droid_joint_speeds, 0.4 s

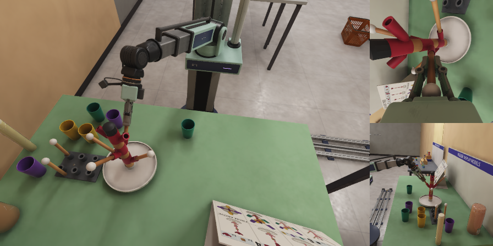R joints 24 106 87 87 11 -67 -127, 750 -271 259, 64 -9 -76, -76 -24 -61, 13. Torso joints 668. Base. Camera 1118 -15 815, -57 -6 -82, -13 99 2

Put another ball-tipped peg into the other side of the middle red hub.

[0.00, 0.00, 0.000, 0.000, 0.00, 0.00, 0.00, 1.00, 0.000, 0.000, 0.000, 0.000]
